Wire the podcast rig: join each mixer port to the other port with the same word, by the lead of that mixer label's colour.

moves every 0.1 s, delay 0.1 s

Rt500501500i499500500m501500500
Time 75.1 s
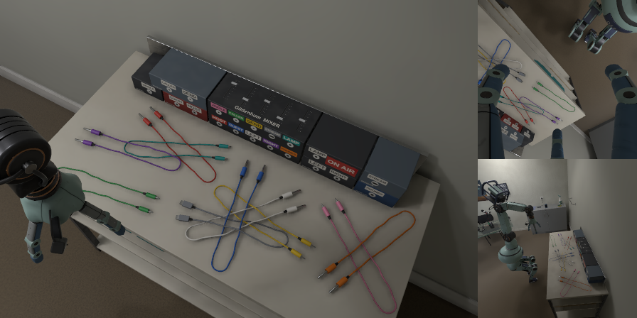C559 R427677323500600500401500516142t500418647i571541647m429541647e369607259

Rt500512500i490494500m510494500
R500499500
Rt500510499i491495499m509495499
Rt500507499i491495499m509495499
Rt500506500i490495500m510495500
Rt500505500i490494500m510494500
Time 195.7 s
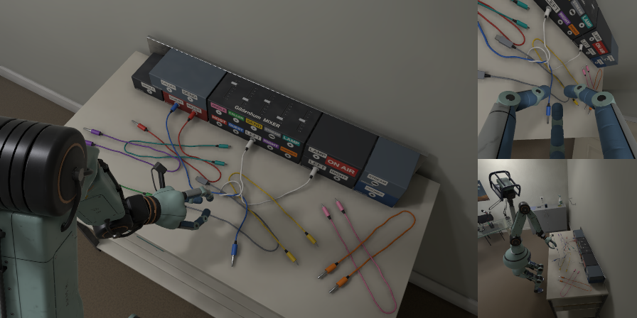C559 R481728356566564540572461442023t500480646i517510647m483510647e441604311

Re498505482
R500499500e498506480
Re498506479
Re498507478
Re498509477
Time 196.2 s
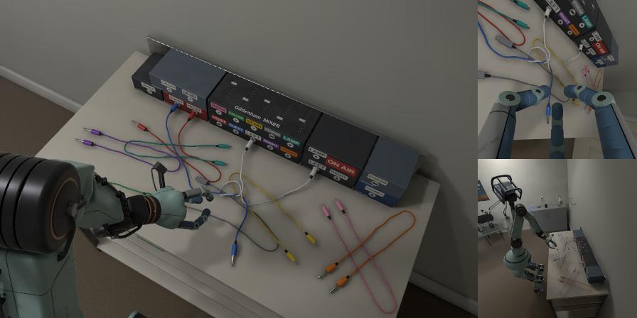C559 R480728357566564540572461442023t500480646i517510647m483510647e441607301

Re498510476
Re498511476
Re498512476
Re499513476
R500499500e499514476
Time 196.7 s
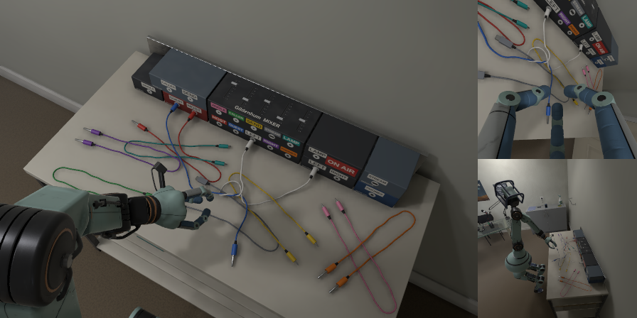C559 R481728357566564540572461442023t500480646i517510647m483510647e440613288

Re500516476
Re500517477
Re501518478
Re501519478
Re502520479
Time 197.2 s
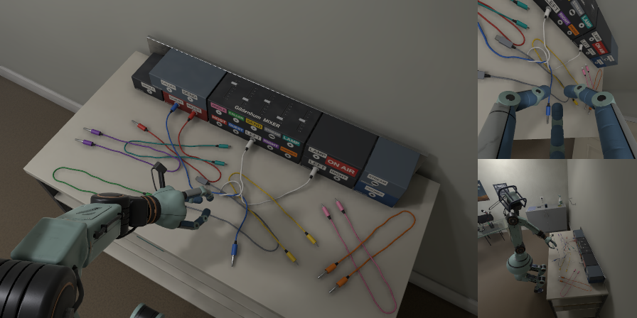C559 R481727356566564540572461442023t500480646i517510647m483510647e440622276

Re503521480
Re503521481
R500501500e503519485
Re503515489
Re502512492
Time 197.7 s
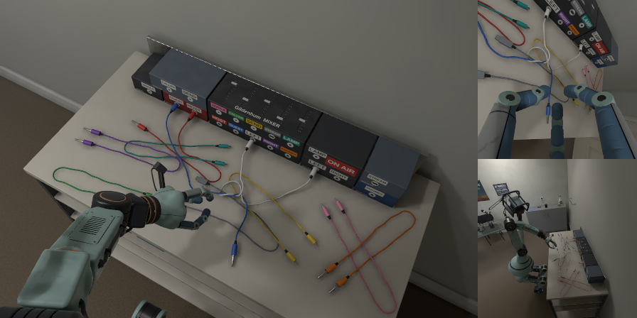C559 R480728357566564540572461442023t500480646i517510647m483510647e442633265

Re502510494
hold
R500501501e501505497
Re501505498
hold
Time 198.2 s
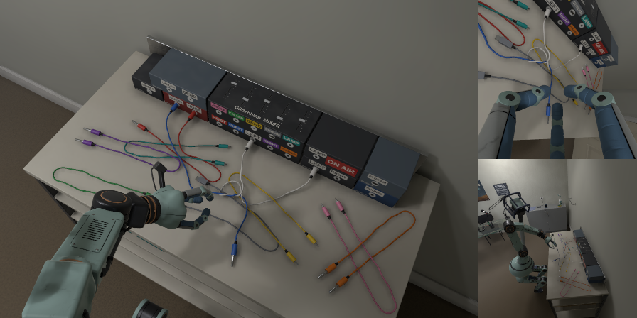C559 R480728357566564540572461442023t500480646i517510647m483510647e443637262

hold
hold
R498504500500493501500
R496508500500486501500
R496507499500487500500
R497505500499492500500
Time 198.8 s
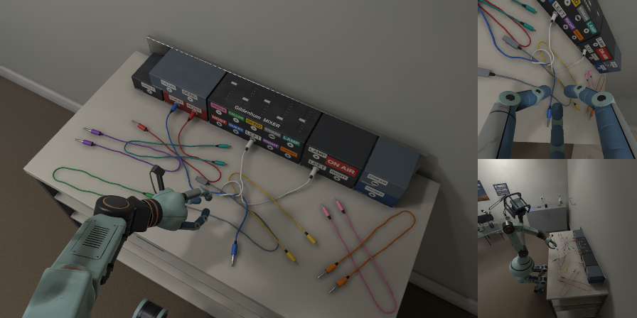C559 R479729357561564547578462450023t500480646i517510647m483510647e442638258

R499503500500496500500
R500501500
hold
hold
hold
B500499500
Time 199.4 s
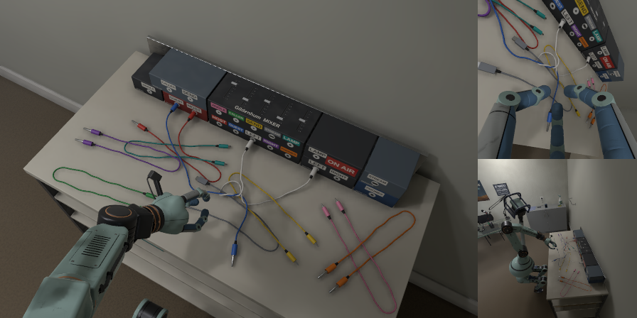C559 R479731357558564551581462456023t500480646i517510647m483510647e441638256

B500496500
B500493500
B500490500
B500488500
B500485500
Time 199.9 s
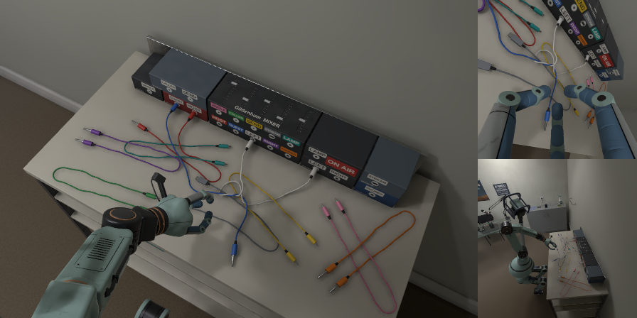C559 R481731355558564551581462456023t500480646i517510647m483510647e443638255

B500482500
B500479500
B500477500
B501475501
B501473501
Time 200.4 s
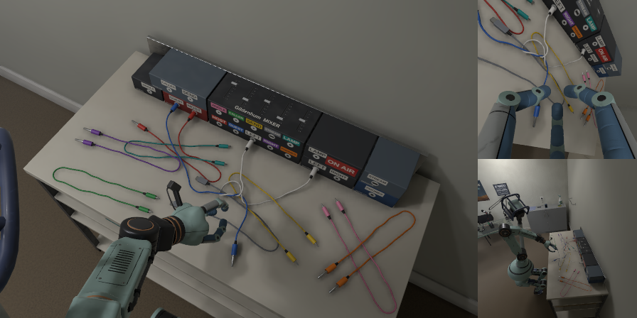C559 R491731350558564551581462456023t500480646i517510647m483510647e452638250

B500471500
B500469500
B500468500
B501466500
B501464500
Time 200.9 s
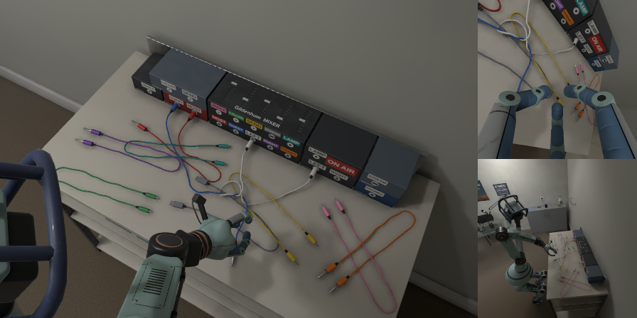C559 R506731342558564551581462456023t500480646i517510647m483510647e466638243

B500463500
B500462501
B500462501
B501461500
B501460500
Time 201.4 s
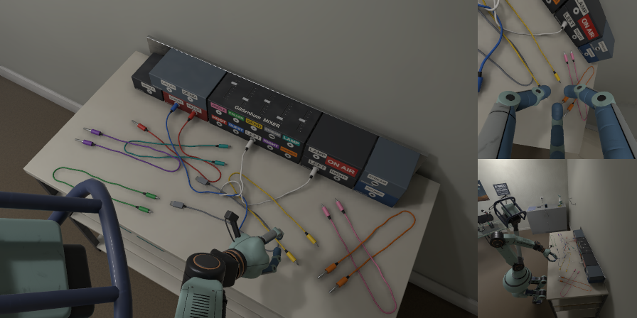C559 R523731333558564551581462456023t500480646i517510647m483510647e484638233

B501460500
B500460500
B500461500
B500461501
B501461501
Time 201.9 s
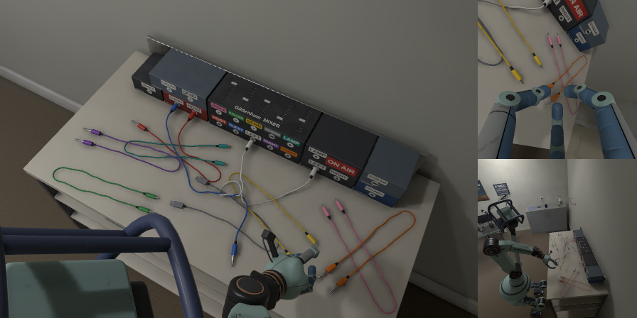C559 R543731322558564551581462456023t500480646i517510647m483510647e503638223

B501462500
B500464500
B500465500
B500466500
B501468500
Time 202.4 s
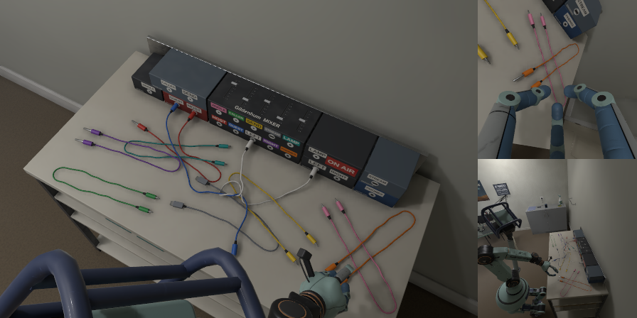C559 R560730313557564551581462457023t500480646i517510647m483510647e521638213

B501469500
B500471501
B500474501
B500476500
B500478500
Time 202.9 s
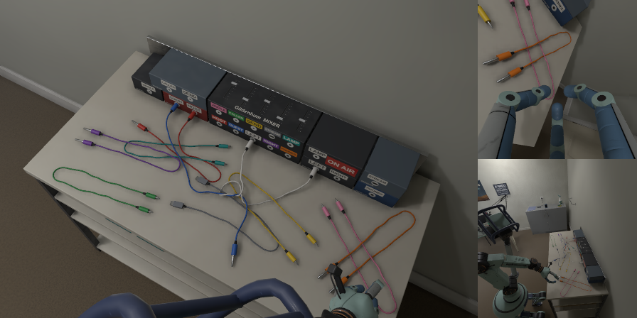C559 R573730306557564551582462457023t500480646i517510647m483510647e535638206

B500480500
B500483500
B500486500
B501489500
B501491500
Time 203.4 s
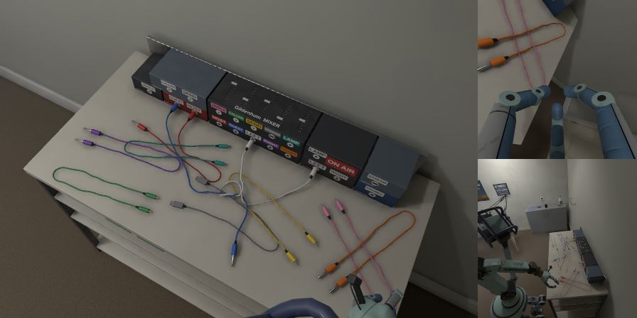C559 R582731301557564551582462457023t500480646i517510647m483510647e544638201

B500494500
B500497500
hold
hold
hold
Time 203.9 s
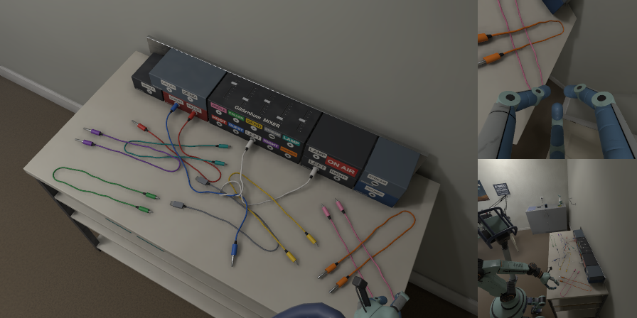C559 R584731300557564551582462457023t500480646i517510647m483510647e547638200

hold
R500499500
R500495500e499495499
R500489499e498489500
R499483499e497482500
R499479499e496479500
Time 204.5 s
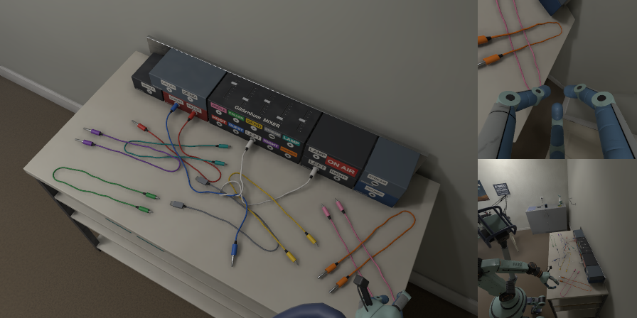C559 R584727300557564551582462457023t500480646i517510647m483510647e547636199

R500475500e495477498
R500474500e495477498
R500476500e496477500
R500480500e496477503
R500480501e497477503
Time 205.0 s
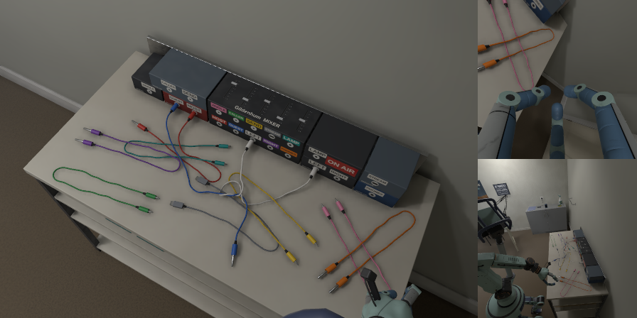C559 R584714300557564551581462457023t500480646i517510647m483510647e544624198

R500480501e497478502
R501481500e497478502
R501481500e497478502
R500479501e498478501
R500481501e498479502
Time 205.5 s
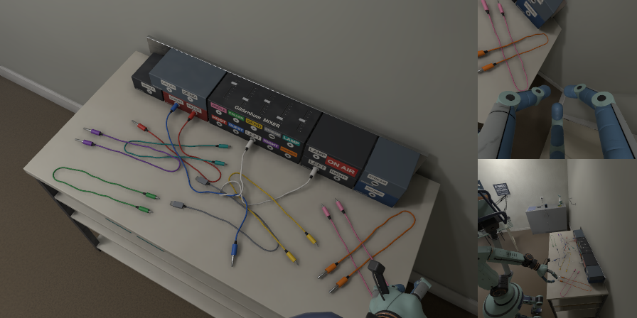C559 R584703300557564551582462457023t500480646i517510647m483510647e543612199

R500482500e498480502
R500481500e499480501
R500479500e499480500
R500479501e499480500
R500480501e499480500
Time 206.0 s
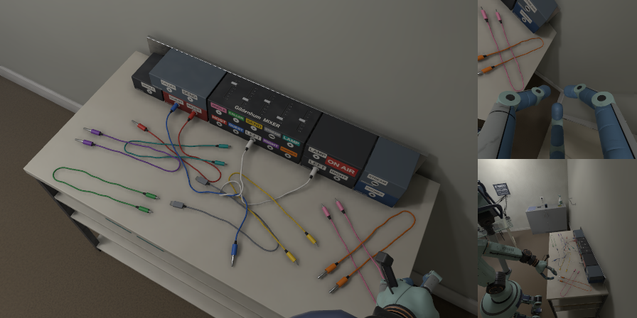C559 R584692300557564551582462457023t500480646i517510647m483510647e542600200

R500480500e499480500
R501480500e499480500
R501483500e500480502
R500487500e500481505
R500493500e501488504
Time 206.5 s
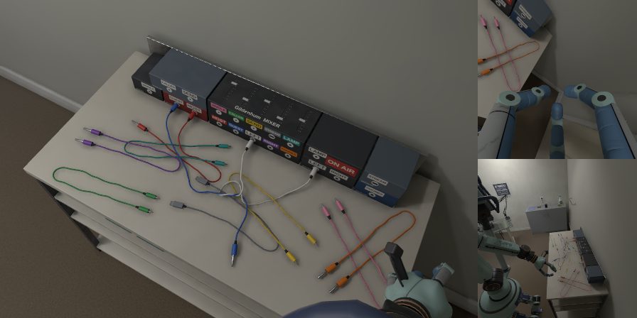C559 R584682300557564551582462457023t500480646i517510647m483510647e541590200

hold
hold
hold
R500499500
hold
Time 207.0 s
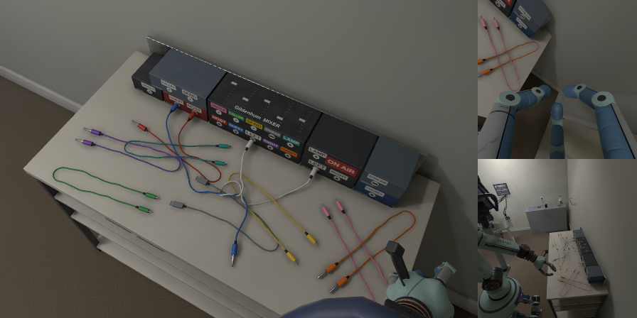C559 R584681300557564551582462457023t500480646i517510647m483510647e541587201

R500500501500499500500
R500502502500496500500
R501505504500493500500
R501508508500488500500
R501510510500485500500
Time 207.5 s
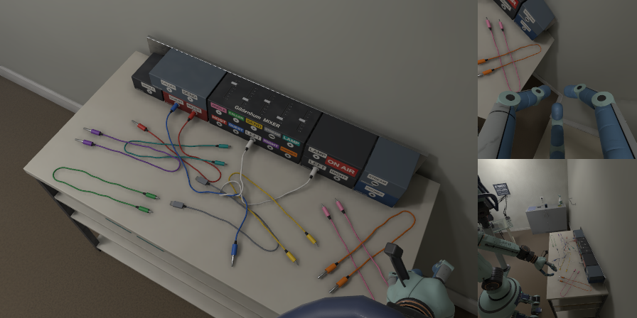C559 R584682302553564556585462463023t500480646i517510647m483510647e541587202

R501510508500486500500
R501509507500487500500
R501508507500487500500
R501508507500488500500
R500508507500489501500
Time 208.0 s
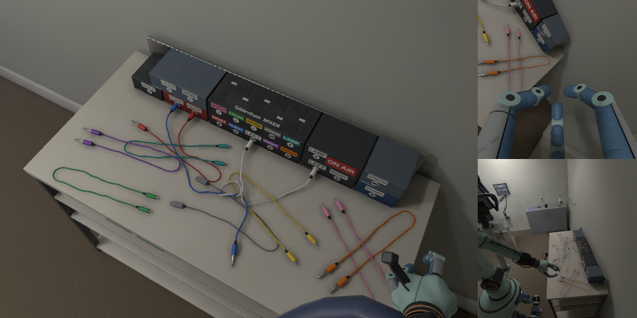C559 R584687306539564566591461484023t500480646i517510647m483510647e539587207

R500507507500490501500
R500508507501489500500
R499510507501486500500
R498511508500484500500
R498512507499483500500
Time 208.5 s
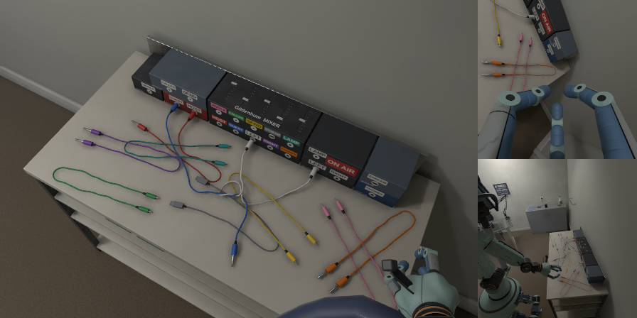C559 R584692310522564574592462506023t500480646i517510647m483510647e541587214

R497514505500481500500
R495515503500480500500
R495515503500480500500
R495514503499481501500
R495514502499481501500
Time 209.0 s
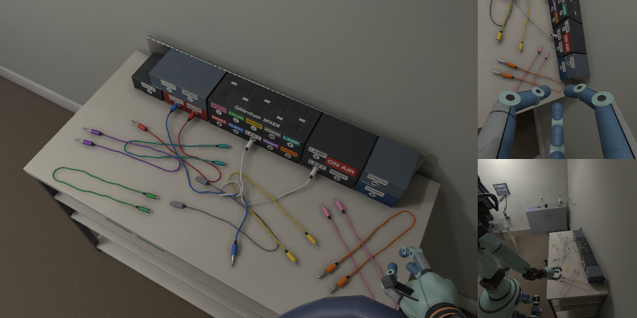C559 R581700313495565576584462538023t500480646i517510647m483510647e549590226

R496514503500481500500
R497514504500481500500
R497514505500480500500
R497515506500481500500
R498515508500481500500
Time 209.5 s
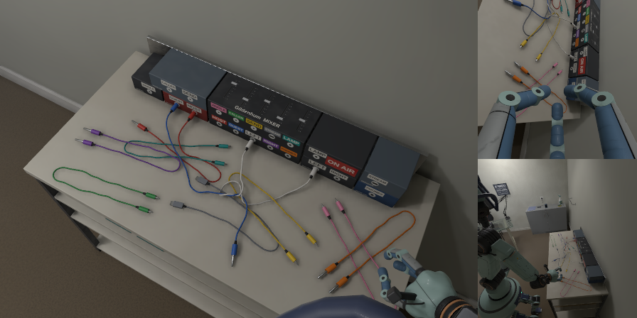C559 R579707315471565570568462563023t500480646i517510647m483510647e561595237

R498514508500481500500
R498514508500481500500
R498514509500481500500
R498514509500481500500
R498514509500481500500
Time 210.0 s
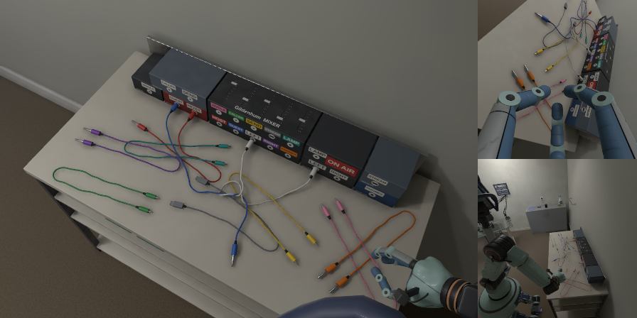C559 R577716319446565553538462585023t500480646i517510647m483510647e572605248

R498514508500481500500
R498514508500482499500
R498514509500481499500
R498514509500481500500
R498514509500482500500
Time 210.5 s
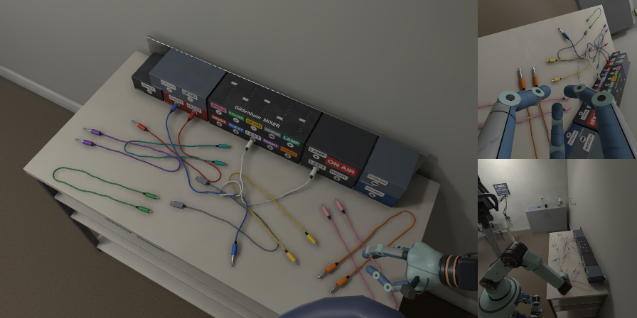C559 R575723323431566530505463593023t500480646i517510647m483510647e579617260

R498514509500482500500
R497514509501481500500
R497515509501481500500
R497514509500482500500
R497514509500481500500
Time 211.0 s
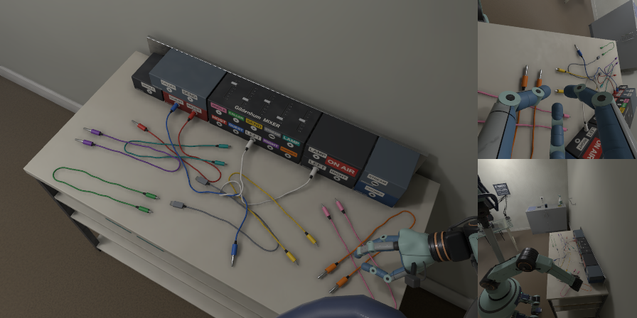C559 R574731327425566505472462588023t500480646i517510647m483510647e582631271

R497514509500481499500
R497515509500481499500
R496515509500481500500
R496515509500481500500
R496514509501481500500
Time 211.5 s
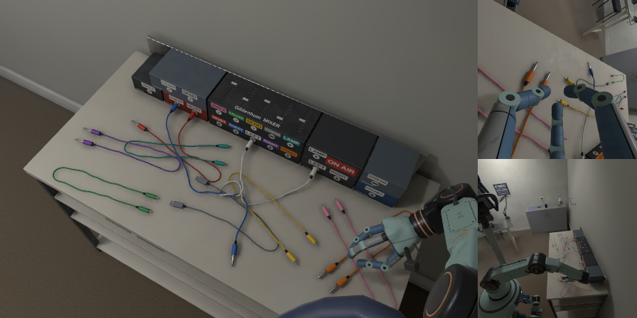C559 R572739331429566477442463573023t500480646i517510647m483510647e581649282

R496514508501482500500
R497516507500484500500
R497518506500487500500
R498516504500492499500
R499512502500496500500
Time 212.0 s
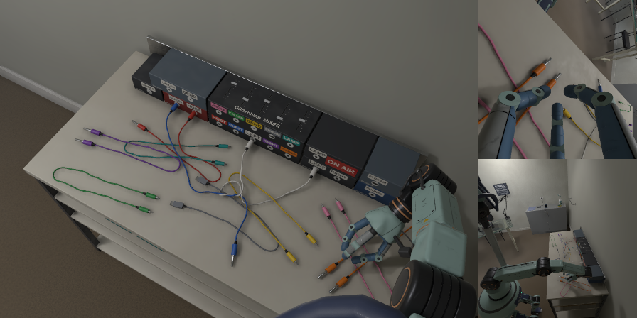C559 R571747335438567458424463553023t500480646i517510647m483510647e576668289

R500506500500498500500
R500502500
hold
hold
R496504498
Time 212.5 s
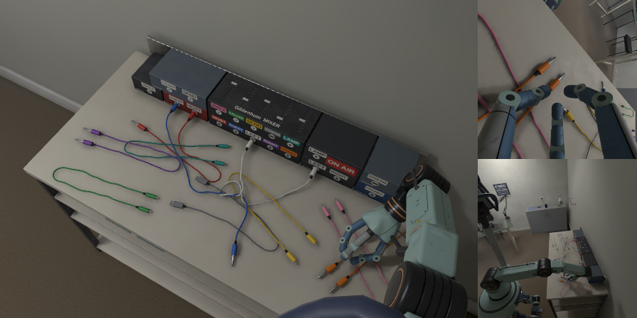C559 R570749335440567456422463551023t500480646i517510647m483510647e575673290

R492508496500501500500
R487513493
R484517491500501500500
R487517494
R493515496
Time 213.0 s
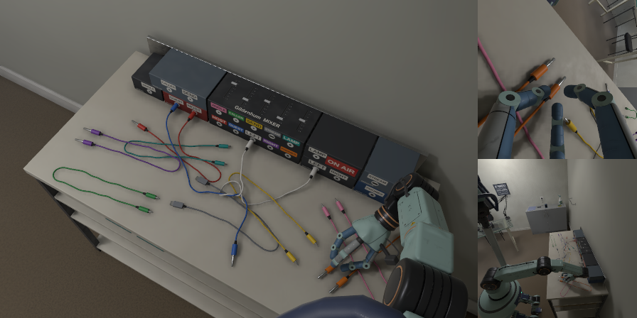C559 R565756332439567457423463552023t500480646i517510647m483510647e574670291

R497512498
R499507499t500505500i495497500m505497500
R499506500
R499507500i495497500m504497500
Rt500497501m500498499
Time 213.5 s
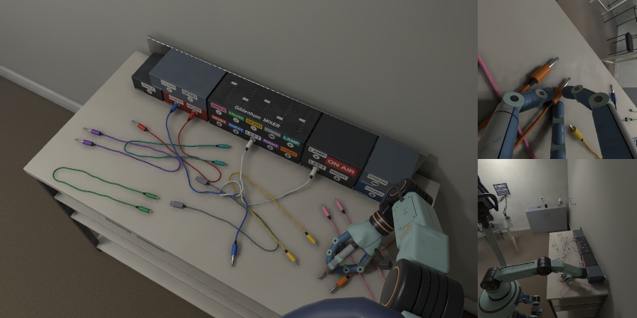C559 R564760331439567457423463552013t500487645i513508647m487510647e573671291

R499506500t500499500i496498497m503495497
Rt500500501i495497497m504493497
Rt500500501
R499503501i498499499
R499501501
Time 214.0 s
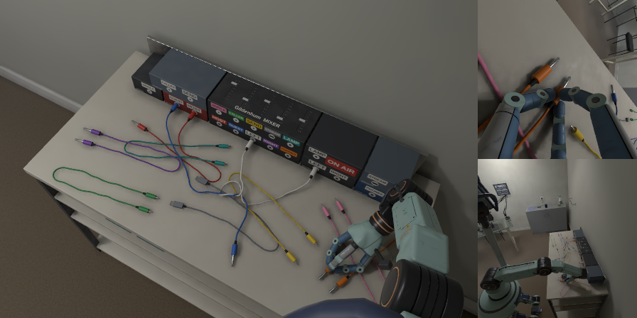C559 R564760331439567457423463552009t500488644i509505645m488510646e573672291

R500497501
R501492501
R501487501m503495498
R501484501i501500501m502497499
R501486500
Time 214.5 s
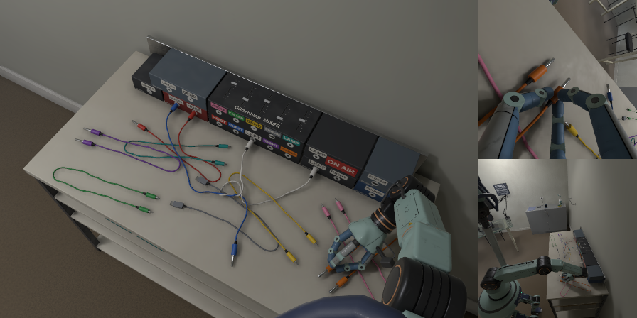C559 R564756331439567457423463552009t500485646i508505644m488508646e573669291

R501490500
R501494500
hold
R500500500
hold
hold
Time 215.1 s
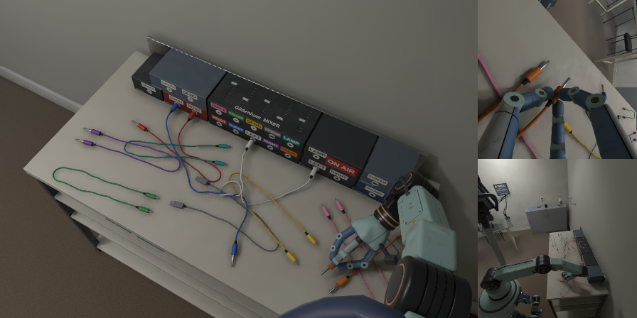C559 R564752331439567457423463552010t500485646i509505645m488508647e573665290

R500495500500503500500
R500489500500506500500t500504498i499500499m503496498
R501481499500510500500
R501475500500515500500
R502475500500517500500
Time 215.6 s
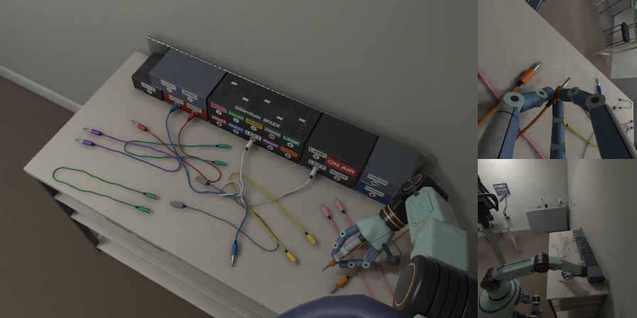C559 R564746331435567465429463560009t500486646i508505644m488508647e574659288

R503480501500518501500
R504488503500519501500
R505495505500519500500
R505499505500518500500
R505500505500518500500
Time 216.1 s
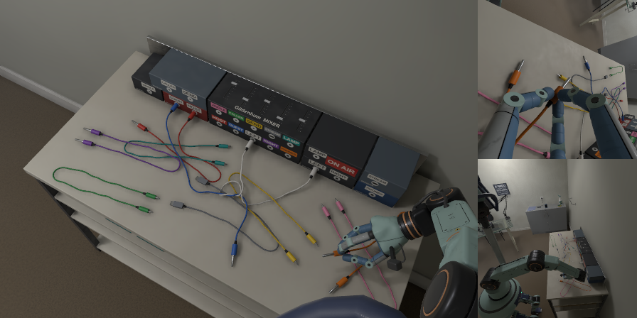C559 R566739334426567489454463581009t500486646i508505644m488508647e578645282

R506500506500519500500
R506500505500519500500
R505500505500519500500
R505500505500518500500
R505500505500518500500
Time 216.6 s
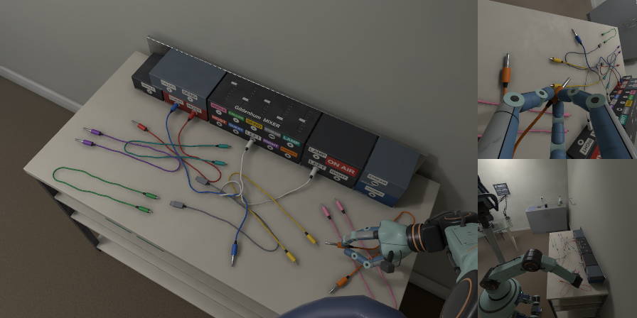C559 R568739337427566515485463592009t500486646i508505644m488508647e580638276

R504500506500518500500
R504500506500519500500
R505499505500519500500
R505499505500518500500
R505500506500518500500
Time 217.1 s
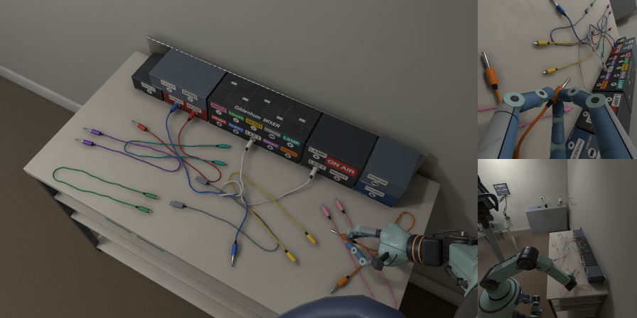C559 R571739341436566540518463591009t500486646i508505644m488508647e580631272

R504500506500519500500
R504500506500519500500
R504500505500518500500
R504500506500518499500
R503500507500519499500
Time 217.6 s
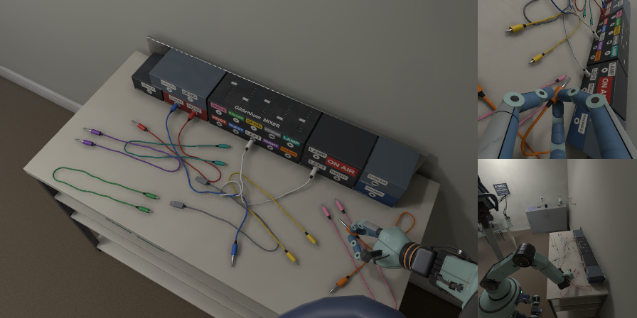C559 R574739345454566559548463579009t500486646i508505644m488508647e577626270

R503500506500518500500
R504499506500518500500
R504500506500519500500
R504500507501519500500
R504500507501519500500
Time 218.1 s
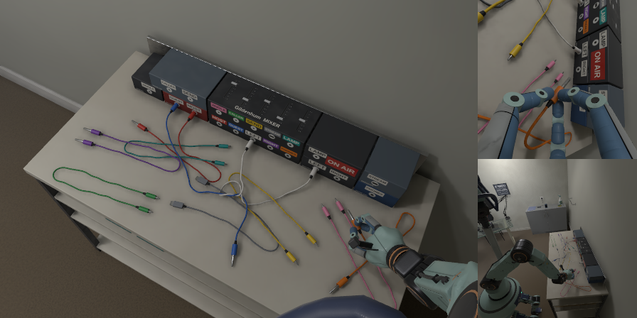C559 R577739348477566571572463558009t500486646i508505644m488508647e572622269

R504500506500519500500
R504500506500519499500
R504500507500519499500
R504500507500519500500t500504498i499499500m504495498
R505503508500519500500m503496498
